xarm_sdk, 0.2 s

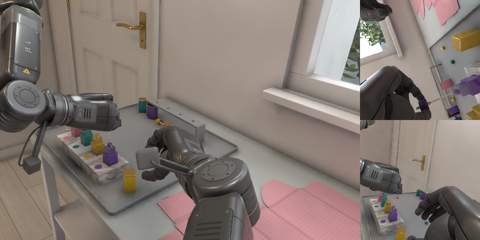R 431 -185 158, -9 71 -70, 66 57 50, 36, tips 15 21 124, 21 72 125, 4 72 125, -12 73 122, -28 75 109. L 456 10 158, 63 65 -43, -71 70 3, 7, tips 16 -31 124, 16 -61 125, 6 -45 64, -10 -43 57, -22 -41 52. Base. Camera 149 -551 472, 62 65 -44, 74 -68 5
right.set_servo_cartesian([430.6, -185.1, 158.2, 144.6, -31.0, 150.9])
right.set_gripper_position(323)
right.move_thumb(15.0, 20.9, 124.5)
right.move_index(21.0, 72.3, 125.4)
right.move_middle(4.1, 72.3, 125.4)
right.move_ring(-12.4, 73.0, 121.7)
right.move_little(-27.6, 74.8, 109.4)
left.set_servo_cartesian([455.8, 9.7, 157.8, 176.1, 64.4, -138.3])
left.set_gripper_position(59)
left.move_thumb(16.3, -31.3, 124.3)
left.move_index(15.6, -61.0, 125.1)
left.move_middle(6.3, -44.9, 63.6)
left.move_ring(-9.7, -42.8, 56.8)
left.move_little(-22.0, -41.3, 51.6)
base.move(0.0, 0.0, 0.0)

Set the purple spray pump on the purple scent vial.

right.set_servo_cartesian([430.7, -185.0, 158.4, 144.6, -31.0, 150.9])
right.set_gripper_position(324)
right.move_thumb(15.1, 20.5, 124.5)
right.move_index(20.9, 71.9, 125.7)
right.move_ring(-12.5, 72.9, 121.8)
right.move_little(-27.5, 75.1, 109.4)
left.set_servo_cartesian([455.6, 10.6, 153.6, 175.9, 64.2, -138.5])
left.set_gripper_position(0)
left.move_thumb(17.0, -38.2, 122.7)
left.move_index(16.5, -54.4, 123.1)
left.move_middle(6.3, -45.0, 63.8)
left.move_ring(-9.8, -42.4, 56.6)
left.move_little(-21.6, -41.1, 51.4)
